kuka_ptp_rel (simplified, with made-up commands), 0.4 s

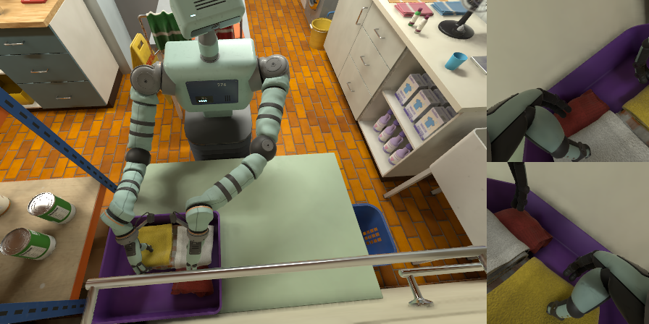R joints 44 22 3 80 52 -89 37, 643 -252 888, 6 21 -98, 100 0 6, 47, tips 13 10 105, 18 69 105, 4 70 105. L joints 84 6 -59 46 55 -68 84, 661 -100 922, 8 -20 -98, -100 0 -9, 55, tips 12 -5 105, 18 -73 106, 3 -73 105. Torso joints 241. Base. Camera 761 54 1716, -50 5 -86, 8 100 1

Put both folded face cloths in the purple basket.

R: PTP_REL {A1 -1.88, A2 -0.09, A3 0.02, A4 3.01, A5 -0.61, A6 1.00, A7 -0.02}
R: GRIP(39.7)
R: SET_thumb({thumb_x 0.1, thumb_y 1.5, thumb_z -0.9})
R: SET_index({index_x 0.0, index_y -3.5, index_z 0.0})
R: SET_middle({middle_x 0.1, middle_y -3.1, middle_z 0.1})
L: GRIP(55.3)
